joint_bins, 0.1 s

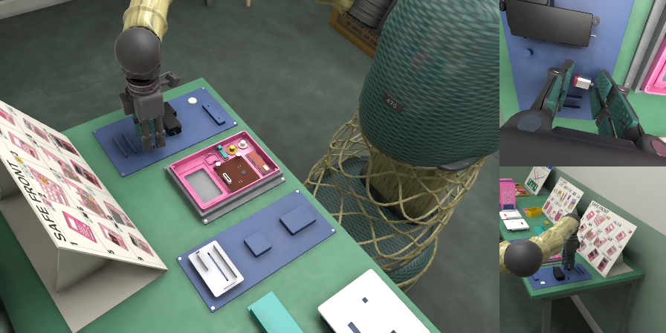R joints 114 51 68 105 -76 -83 -119, 730 -252 35, 0 1 -100, 18 98 1, 35. Torso joints 443. Camera 1017 394 799, -43 -46 -78, -79 60 8

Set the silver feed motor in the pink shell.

128 129 129 130 128 128 129 81 128
